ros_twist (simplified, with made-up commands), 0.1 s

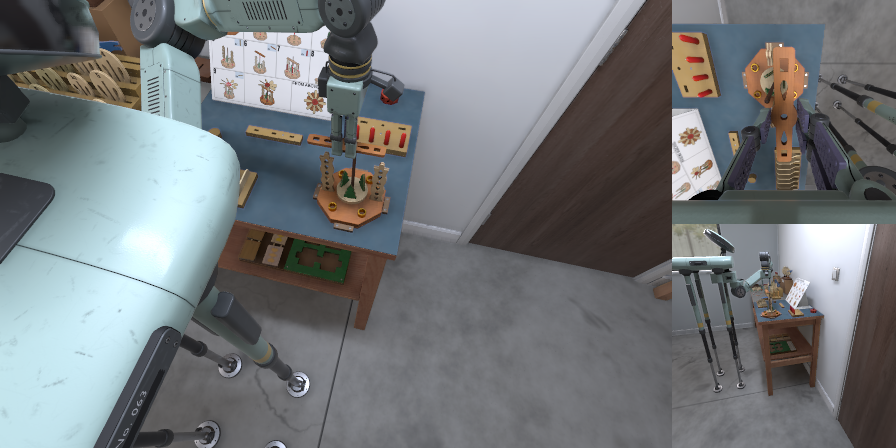R 464 -238 1072, -1 0 -100, -100 0 1, 32. Base. Camera 11 -328 1541, 50 12 -86, 24 -97 0

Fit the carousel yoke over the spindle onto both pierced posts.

twist: {linear: {x: 0.080, y: -0.046, z: -0.018}, angular: {x: 0.00, y: 0.00, z: 0.00}}
gripper: {position: 0.023}
cmd_vel: {linear: {x: 0.000, y: 0.000}, angular: {z: 0.00}}
